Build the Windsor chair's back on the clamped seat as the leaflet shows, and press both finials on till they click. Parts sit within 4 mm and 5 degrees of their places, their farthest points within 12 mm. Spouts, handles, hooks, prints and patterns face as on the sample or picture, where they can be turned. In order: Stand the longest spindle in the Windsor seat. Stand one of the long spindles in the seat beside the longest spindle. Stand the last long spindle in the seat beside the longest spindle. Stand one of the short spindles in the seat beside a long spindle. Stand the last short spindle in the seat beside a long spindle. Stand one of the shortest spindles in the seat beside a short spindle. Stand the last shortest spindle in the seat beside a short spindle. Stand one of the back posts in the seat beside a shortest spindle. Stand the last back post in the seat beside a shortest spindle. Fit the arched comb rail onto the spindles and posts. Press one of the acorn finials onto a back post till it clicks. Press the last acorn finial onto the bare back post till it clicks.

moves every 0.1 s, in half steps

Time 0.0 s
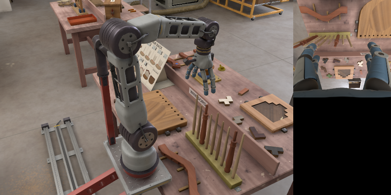C535 R561656499500600501458500591126t518426647i518574647m482574647r482426647e483581448

hold
R500498500
R499490499e500488500
R499478499e497476500
R497464500e497462500
R499456501e497456500
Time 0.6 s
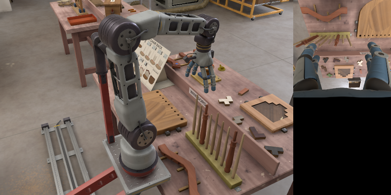C535 R561652499500600501458500591126t518426647i518574647m482574647r482426647e482577448

R497446500e496452501
R499444499e496452501
R499446499e496454501
R499456499e496454501
R499458499e497454503
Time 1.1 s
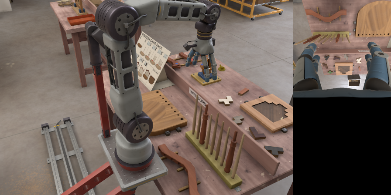C535 R560639499500600501458500591126t518426647i518574647m482574647r482426647e481565448

R499456499e497454503
R499454499e497454503
R500458500e497454503
R500456500e497454503
R500456500e497454503
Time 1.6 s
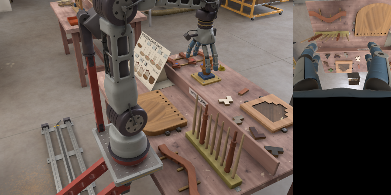C535 R560627498500600501458500591126t518426647i518574647m482574647r482426647e481553448

R499454499e497454503
R499456499e497454503
R500456500e497454503
R501454501e497456503
R500456500e497458503
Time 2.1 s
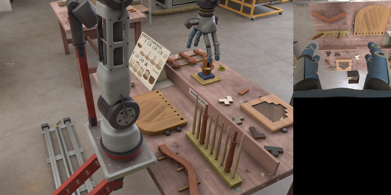C535 R560616498500600501458500591126t518426647i518574647m482574647r482426647e480542449

R501458501e499458504
R501460501e499458504
R504464501e501460504
R504474501e503468506
R506488503e504482504
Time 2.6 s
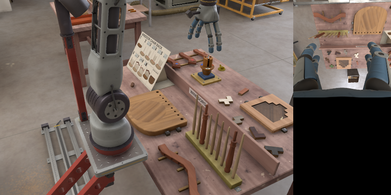C535 R560606499500600501458500591126t518426647i518574647m482574647r482426647e480532450

R506496503
hold
hold
hold
hold
B500502500
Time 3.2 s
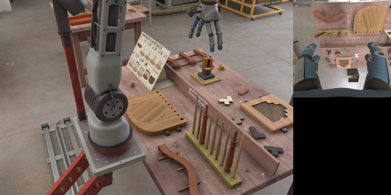C535 R561606499500600501458500591126t518426647i518574647m482574647r482426647e481531451

B500511500
B500524500
B500535500
B500534500
B500521500
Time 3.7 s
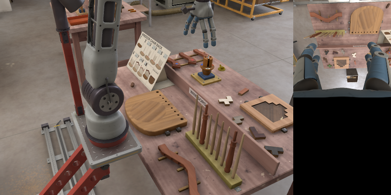C535 R556606510500600501458500591126t518426647i518574647m482574647r482426647e476531461

hold
hold
hold
hold
hold
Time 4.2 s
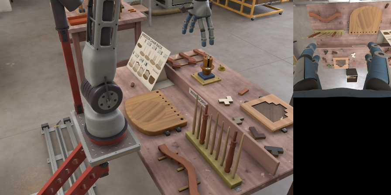C535 R556606511500600501458500591126t518426647i518574647m482574647r482426647e475531463

R508512486500504500500t500501500
R518526470500510500500t500504500i500496500m500496500r500504500
R525536458500514500500t500507500i500493500m500493500r500507500
R527540453500514500500t500510500i500490500m500490500r500510500
R530542450499514499500t500510500i500489500m500489500r500511500
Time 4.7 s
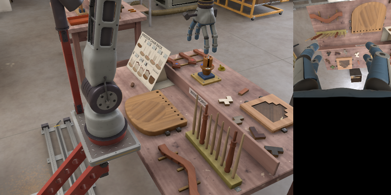C535 R559611505500600501464499593121t518432647i518568647m482568647r482432647e477532462

R530542450500516497500t500509500i500489500m500489500r500511500
R528540452500516497500t500506500i500489500m500489500r500511500
R528538452500516500500t500505500i500489500m500489500r500511500
R530540453500516500500t500505500i500489500m500489500r500511500
R528542452499516499500t500506500i500489500m500489500r500511500
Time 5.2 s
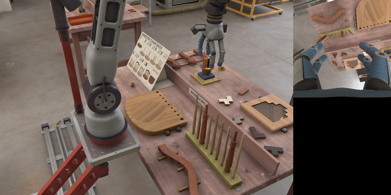C535 R567622493501600501477499597092t518444647i518552647m482552647r482448647e482533461

R528540452499514499500t500508500i500489500m500489500r500511500
R530542450499514499500t500508500i500489500m500489500r500511500
R530540450501516499500t500509500i500489500m500489500r500511500
R528540452500516497500t500509500i500488500m500488500r500512500
R528540452499514499500t500509500i500488500m500488500r500512500
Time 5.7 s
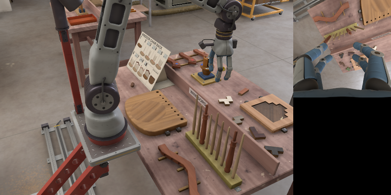C535 R575633479502600501492499600062t518457647i518535647m482535647r482465647e489534460

R528542452499514499500t500509500i500488500m500488500r500512500
R528542452500516500500t500510500i500489500m500489500r500511500
R530542453500516500500t500510500i500494500m500494500r500506500
R530540453500516500500t500511500i500496500m500496500r500504500
R530540450500516497500t500511500
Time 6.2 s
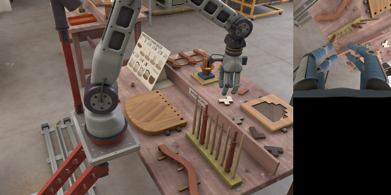C535 R583644467502600500506499600034t518472647i518521647m482521647r482479647e499537458

R528540452499514499500t500505499i500492498m500492498r500508498
R528542452499514499500t500511496i500481493m500481493r500519493
R528542452499516499500t500502500i500501500m500501500r500499500
R530540450500516497500i500505501m500505501r500495501
R531540452500516500500
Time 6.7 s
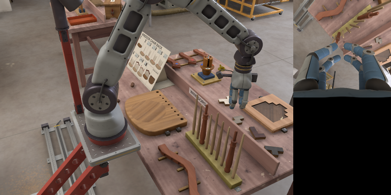C535 R591654455503600500519500598018t518481646i518515645m482515645r482485645e509541454

R528540452500514500500i500505501m500505501r500495501
R528542452499514499500
R528540452500516497500
R530542453500516500500
R527542456500514500500
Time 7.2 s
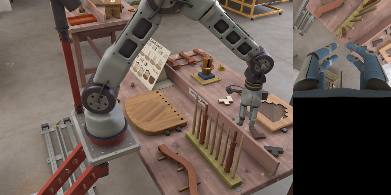C535 R597663444503600500531499595024t518480647i518520646m482520646r482480646e519548449

R520544469499510499500
R511540480
R504526493499502499500
hold
hold
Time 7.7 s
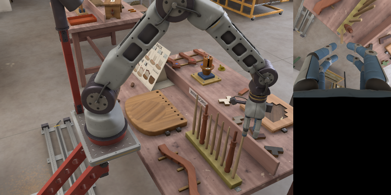C535 R601672438504600499537500593024t518479647i518520646m482520646r482480646e525552447

hold
hold
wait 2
R500524500
R499550499
R501580499
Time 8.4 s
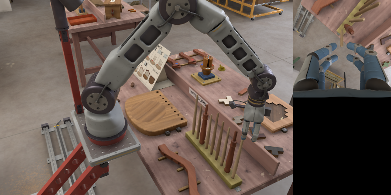C535 R601679438504600499537500593024t518479647i518520646m482520646r482480646e527554446

R500590500
R500594500
R499584499t500503499i500499500m500499500r500501500
R500564500t500506499i500496500m500496500r500504500
R500542500t500505500
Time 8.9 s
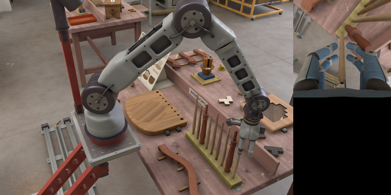C535 R601699438504600499537500593019t518483646i518518646m482518646r482482646e538564445

R500518500t500504500i500496500m500496500r500504500
Rt500504500i500496500m500496500r500504500
Rt500505500i500496500m500496500r500504500
Ri500496500m500496500r500504500
Rt500499500i500496500m500496500r500504500
Ri500501500m500496500r500504500
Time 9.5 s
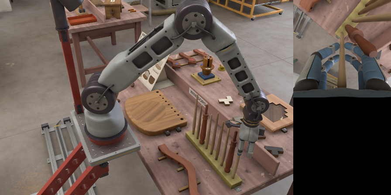C535 R601700438504600499537500593010t518487647i518513647m482511646r482489646e539565445

Rm500496500r500504500
Ri500501500m500496500r500504500
Rm500496500r500505500
Rm500495500r500505500
Rt500506498i500491497m500493497r500507497
Rt500501500i500498500m500499500r500502500
Rm500498499r500502499
Rt500505498i500491497m500490496r500510496
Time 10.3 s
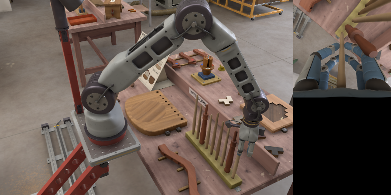C535 R601700438504600499537500593010t518487646i518513647m482507647r482494647e539565445

Rt500512494i500482491m500481490r500519490
Rt500516492i500477488m500476486r500524486
Rt500515493i500479489m500477487r500523487
hold
hold
R500480500
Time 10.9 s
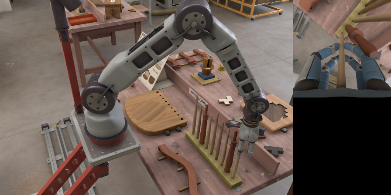C535 R601700438504600499537500593007t518488646i518511646m482505646r482495646e539565445

R500456500
R500424500
R500406500
R496392501
R486394500
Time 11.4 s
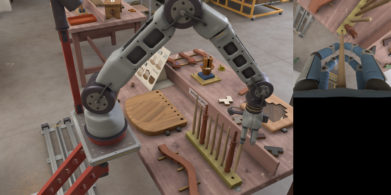C535 R601682438504600499537500593007t518488646i518511646m482505646r482495646e529555446

R452422506501500501500
R417460513
R404488540
R414498564
R431504589
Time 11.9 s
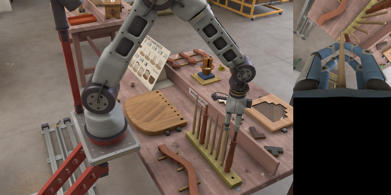C535 R583671445504600499537499593007t518488646i518511646m482505646r482495646e512543450

R444504599
R454504606
R455502605
R454502606
R454502606
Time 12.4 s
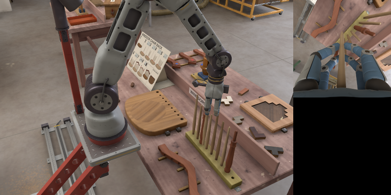C535 R570672471504600499537500593007t518488646i518511646m482505646r482495646e504540461

R454502606
R454504606
R454504606
R456504606
R459502606
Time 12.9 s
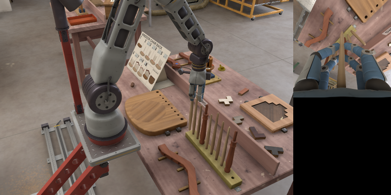C535 R558673498504600499537500593007t518488646i518511646m482505646r482495646e499539472

R462502609
R466502610
R472502613
R478502613
R478504613
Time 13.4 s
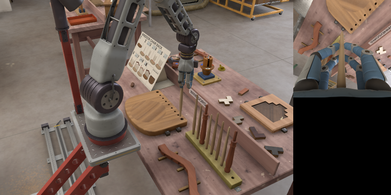C535 R549673526503600499537500593007t518488646i518511646m482505646r482495646e498542485

R478504613500500500500
R478502613
R478502613
R479502612
R479504615
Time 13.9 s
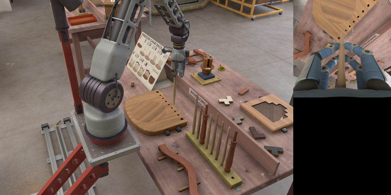C535 R544674552503600499537500593007t518488646i518511646m482505646r482495646e498548500

R479506609
R482524589
R487540564
R493550535
R497544514
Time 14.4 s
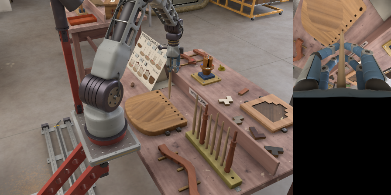C535 R539681575503600499537500593007t518488646i518511646m482505646r482495646e499558514

R501528501
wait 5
R500500500
hold
hold
R500516500
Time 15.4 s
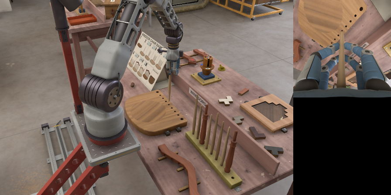C535 R539684575503600499537500593007t518488646i518511646m482505646r482495646e500559516

R499532501
R499536501
R499528499
R500522500
R500520500
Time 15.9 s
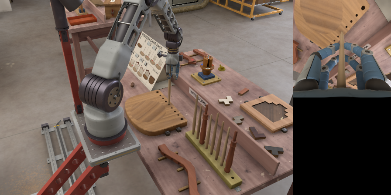C535 R539691575503600499537500593007t518488646i518511646m482505646r482495646e501563518

R500512500
hold
hold
R500510500
R499518499499500501500
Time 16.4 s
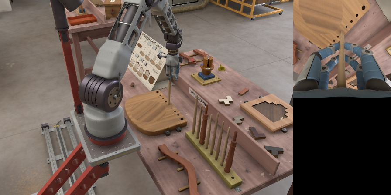C535 R539693575503600499537500593007t518489646i518511646m482505646r482495646e502563519

R500526497
R500532497
R500538497497500500500
R499540499
R499538499
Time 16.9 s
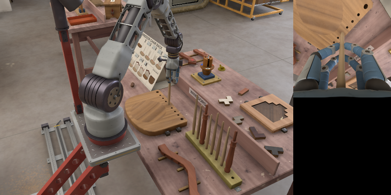C535 R539699575502600499537501593006t518489645i518511646m482505646r482495646e504567522

R497534497497500500500
R497528494
hold
R497528494497500500500
hold
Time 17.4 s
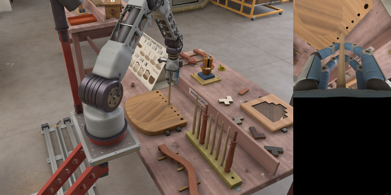C535 R539700575502600499537501593006t518489645i518511645m482505646r482495646e504568522

hold
R499520496t500507498i500489496m500488495r500512495
R499512499499500499500t501500500i500499500m500499500r500501500
R499504499500500497500t500499500i500501500m500501500r500499500
R499498499
R500496500500500497500t500500499m500500499r500500499
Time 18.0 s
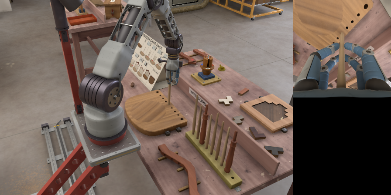C535 R539699575502600499537500593010t519487646i518513646m482507647r482493647e504567522

R501496501t500499499i500500499m500501499r500499499
Rt500495500i500505500m500504500r500496500
R500498500t500491500i500509500m500511500r500490500
Rt500492501i500508501m500511500r500488500
Rt500496501i500504501m500509500
